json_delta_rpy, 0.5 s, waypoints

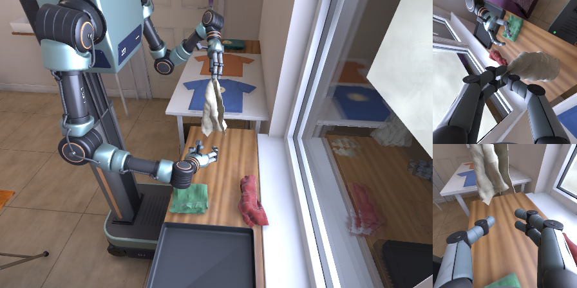R 396 -110 171, 24 91 -34, 97 -25 0, 34, tips 0 -26 146, 12 25 146, -12 25 146. L 409 113 382, 10 -67 -74, -44 63 -64, 0, tips 0 2 145, 12 -5 147, -12 -2 146. Base. Camera 488 -839 846, -6 75 -66, 100 8 1

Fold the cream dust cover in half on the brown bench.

{"right": {"position": {"x": 27.5, "y": 28.1, "z": -8.8}, "rotation": {"roll": 6.8, "pitch": -1.0, "yaw": 8.1}, "grip": 0.17, "thumb": {"thumb_x": 0.0, "thumb_y": 10.5, "thumb_z": -3.0}, "index": {"index_x": 0.0, "index_y": -7.8, "index_z": -1.8}, "middle": {"middle_x": 0.0, "middle_y": -7.3, "middle_z": -1.8}}, "left": {"position": {"x": -0.1, "y": -0.6, "z": 0.6}, "rotation": {"roll": 0.0, "pitch": 0.1, "yaw": 0.1}, "thumb": {"thumb_x": 0.0, "thumb_y": -25.7, "thumb_z": -17.3}, "index": {"index_x": 0.0, "index_y": 20.6, "index_z": -11.1}, "middle": {"middle_x": 0.0, "middle_y": 19.5, "middle_z": -11.5}}, "base": {"forward": 0.2, "left": -0.3, "turn_left": 0.0}}
